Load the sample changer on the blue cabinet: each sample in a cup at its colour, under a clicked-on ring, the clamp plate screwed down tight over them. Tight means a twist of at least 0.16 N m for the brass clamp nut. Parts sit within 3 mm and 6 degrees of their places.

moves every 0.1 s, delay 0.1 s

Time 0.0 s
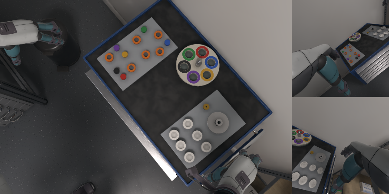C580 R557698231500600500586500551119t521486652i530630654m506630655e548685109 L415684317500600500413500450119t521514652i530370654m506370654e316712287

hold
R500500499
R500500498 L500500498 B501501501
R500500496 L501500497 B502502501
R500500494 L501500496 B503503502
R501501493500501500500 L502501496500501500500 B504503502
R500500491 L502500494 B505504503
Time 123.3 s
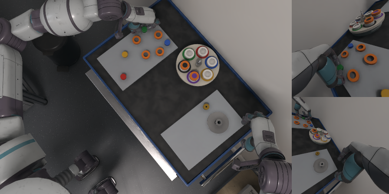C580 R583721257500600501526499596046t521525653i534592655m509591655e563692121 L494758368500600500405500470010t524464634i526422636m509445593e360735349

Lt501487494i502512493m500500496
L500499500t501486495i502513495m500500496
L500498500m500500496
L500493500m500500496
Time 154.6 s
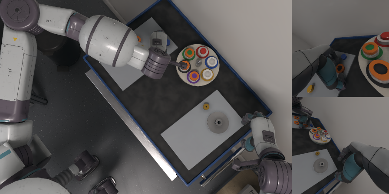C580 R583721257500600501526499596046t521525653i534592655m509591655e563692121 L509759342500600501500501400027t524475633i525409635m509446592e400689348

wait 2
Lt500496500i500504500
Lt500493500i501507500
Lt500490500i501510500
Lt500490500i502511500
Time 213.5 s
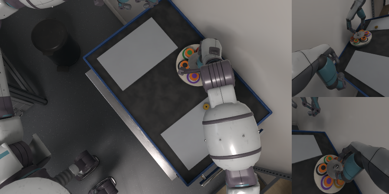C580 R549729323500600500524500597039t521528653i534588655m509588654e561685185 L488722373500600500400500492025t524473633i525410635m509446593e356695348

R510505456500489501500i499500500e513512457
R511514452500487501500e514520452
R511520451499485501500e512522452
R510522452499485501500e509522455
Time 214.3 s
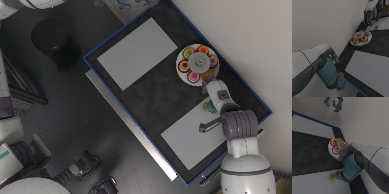C580 R556740288500600501490499600039t521528653i533588655m509588655e568697151 L488722373500600500400500492025t524473633i525410635m509446593e356696348

R503516488
R501512495
R500507499
R500504500
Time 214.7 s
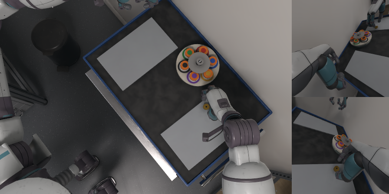C580 R557745284500600500486500599039t521528653i533588655m509588655e569702145 L488722373500600500400500493025t524473633i525410635m509446593e356696348

hold
hold
hold
R500505500
R500510499500499499500e500501499
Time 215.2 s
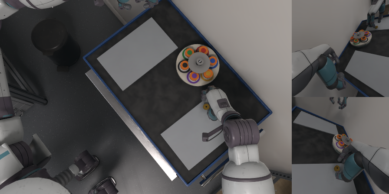C580 R557746284499600500487500599039t521528653i533588655m509588655e569703145 L488722373500600500400500493025t524473633i525410635m509446593e356696348

R500515499e500501498
R500514500e500502499
R500513500e501506499
R500507500 Le500501500
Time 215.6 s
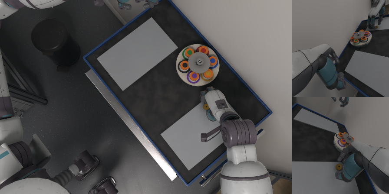C580 R557751283500600500486500599039t521528653i533588655m509588655e569703145 L488722373500600500400500492025t524473633i525410635m509446593e356695348

Re500502499 L500501500500500500500
hold
hold
hold
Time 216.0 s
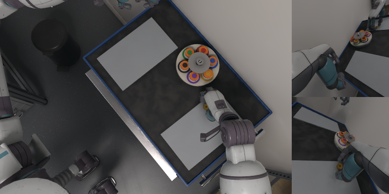C580 R557753284500600500486500599039t521528653i533588655m509588655e569704144 L488721373500600500400500493025t524473633i525410635m509446593e356695348

Ri500498500m500498500
R500499500t500504501i500495500m500494500
Rt500508501i500491500m500491500
Rt500511500i500490500m500489500
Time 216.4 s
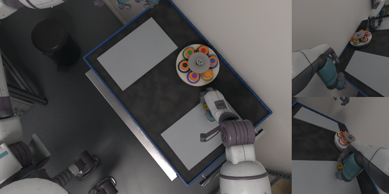C580 R557753283500600500486500599035t521529653i533585655m509585655e569704144 L488722373500600500400500493025t524473633i525410635m509446593e356695348

Rt500512500i500495500m500494500
R500500501t500506500i500495500m500494500
Rt501500500i500499500m500499500
Rt501505498i500496499m499497499
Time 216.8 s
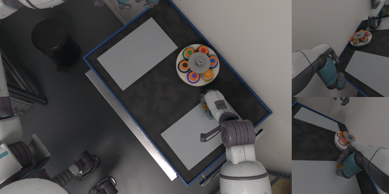C580 R557753283500600500486500599018t521538654i534577655m509576655e569704144 L488722373500600500400500493025t524473633i525410635m509446593e356695348

Rt501511496i499495498m499495497
Rt501515495i499493498m499494497
hold
R500499500i499492498m500494498
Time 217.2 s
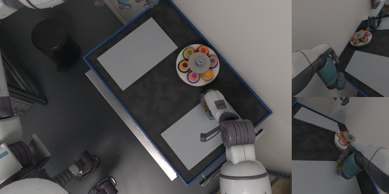C580 R557753283500600500486500599015t521540653i534576655m508575654e569704145 L488722373500600500400500493025t524473633i525410635m509446593e356695348

R500494500
R500488500
R499477502500498500500
R499469506500495500500
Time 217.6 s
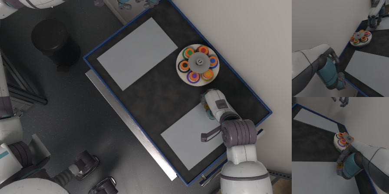C580 R557750284500600500486500599015t521540653i534576655m509575654e569703145 L488722373500600500400500493025t524473633i525410635m509446593e356695348

R497462516500490500500e499486522 Le500500500
R495462526500487500500e498484534
R492467538499485500500
R491476545499484500500
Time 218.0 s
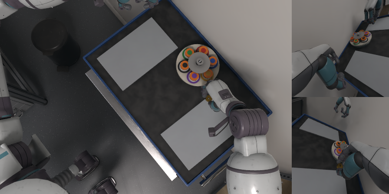C580 R556736289500600501473500596015t521540653i534576655m509575654e568698153 L488722372500600500400500493025t524473633i525410635m509446593e356695348

R491483549500483500500
R491487550500484499500e488498561
R491490547500486499500e485494559 L500500500
R491491542500488499500
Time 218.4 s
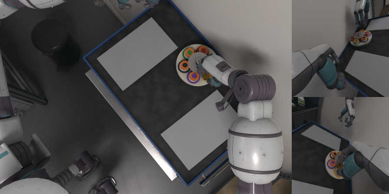C580 R552728309500600500452500587015t521540653i534576655m509575654e565697178 L488722373500600500400500492025t524473633i525410635m509446593e356695348

R493494534500490500500
R494496527501493500500
R497500518
R498502510500499499500
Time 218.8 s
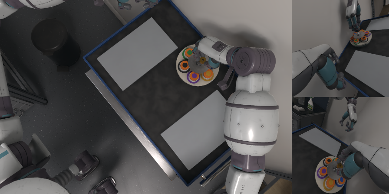C580 R549725325500600500438500579015t521540653i534576655m509575654e559697197 L488722373500600500400500492025t524473633i525410635m509446593e356695348

R500503504
R500503501
R500503500
R500502500
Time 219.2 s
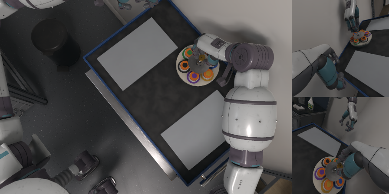C580 R549726326500600500438500579015t521540653i534576655m509575654e558697200 L488722373500600500400500493025t524473633i525410635m509446593e356695348

R500502500
hold
hold
hold
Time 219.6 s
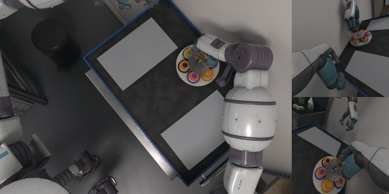C580 R549727326500600500438500579015t521540653i534576655m509575654e558697200 L488722373500600500400500493025t524473633i525410635m509446593e356695348

R501503499
R502506498
R501508498e502503494
R500507499e501500496
R500505500501500500500 Le500499500
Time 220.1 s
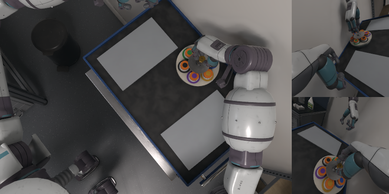C580 R549729326500600500438500579015t521540653i534576655m509575654e558698199 L488722373500600500400500493025t524473633i525410635m509446593e356695348

R500502500
R500506499
R501502501t502512497i498492497
R500506500
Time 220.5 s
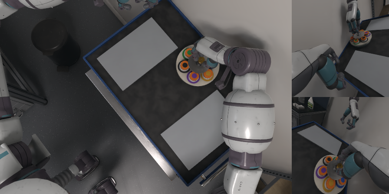C580 R549731326500600501438500579015t521540653i534576655m509575654e559700198 L488722373500600500400500492025t524473633i525410635m509446593e356695348

R500505500
hold
R501501499
hold
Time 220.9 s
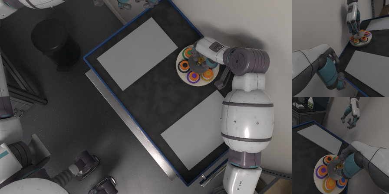C580 R549733326500600501438500579015t521540653i533576654m509575654e559701198 L488722373500600500400500493025t524473633i525410635m509446593e356695348

hold
R501500499
R501501499
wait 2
R500501499500503500500e501495498
R500501499500507501500
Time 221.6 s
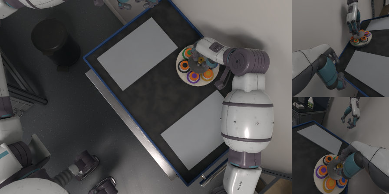C580 R549733326500600501438500579015t521540653i533576654m509575654e559701198 L488722373500600500400500493025t524473633i525410635m509446593e356695348

R500500499500517501500
R500501498500526500500e506484478 Le501501500
R499500498500533500500e505471474
R499500498500537500500e501464476 Le500503500
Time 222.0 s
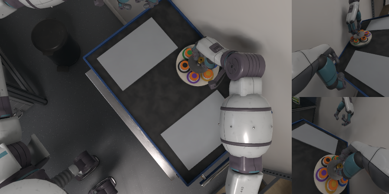C580 R549733326500600500457500590015t520540653i533575654m509575654e561697193 L488722373500600500400500493025t524473633i525410635m509446593e355694348

R499500499501538500500
R499501499501538500500
R498500499500538500500e490463496
R498500499500538500500
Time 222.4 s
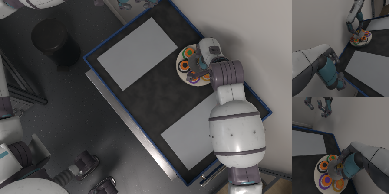C580 R549733326499600500508500600015t520540653i533576654m509575654e560683186 L488722373500600500400500493025t524473633i525410635m509446593e356695348

R498501500500541499500e490485514
R498501500500544499500e495509523
R498501501500548499500
R498501502500552500500
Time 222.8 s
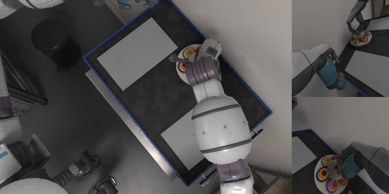C580 R548733326499600501562500579015t520540653i533576654m509576655e557677190 L488722373500600500400500493025t524473633i525410635m509446593e356695348

R498501502499556499500e470485551
R499501502498557499500e464484554
R499501503498557499500e460488556
R500501503499558499500
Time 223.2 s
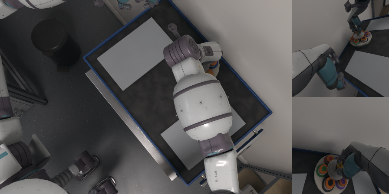C580 R548733326498600502599501514015t520540653i533576654m509575654e547673208 L488722373500600500400500493025t524473633i525410635m509446593e356694348

R500501503499552499500e462503551
R500501503498540499500e465499541
R500500502498526499500
hold
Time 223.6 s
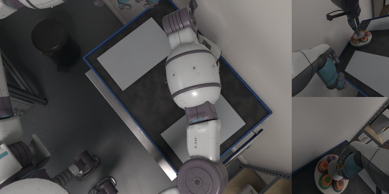C580 R548733327499600501584501446015t519540653i533575654m509575654e533673227 L488722373500600500400500493025t524473633i525410635m509446593e356695348

hold
R500501502500500500500t505513497m500493497
hold
Rt502506499i500496499m500496499
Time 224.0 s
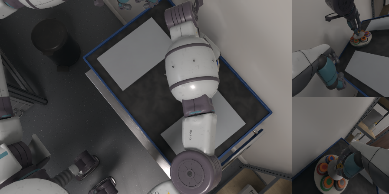C580 R548733327500600500578500437015t520540653i533575654m509575654e530674230 L488722372500600500400500493025t524473633i525410635m509446593e356694348

R499500502500499500500t499500500i500499500m500500501
R499500502500497500500t499500500i500501500m500501500
R499500502500496500500t500499500
R499500501500489500500i500501499m500501499e505493490
